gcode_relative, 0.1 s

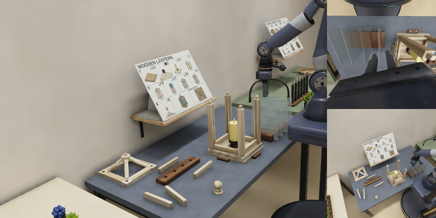R 314 51 971, 0 0 -100, -29 96 0, 26. Base. Camera -384 1561 1462, 65 -70 -31, -75 -65 -9

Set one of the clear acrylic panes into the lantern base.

G91 G1 X-1.5 Y-1.1 Z-6.4 A0.0 B0.2 C-4.5 S25.9
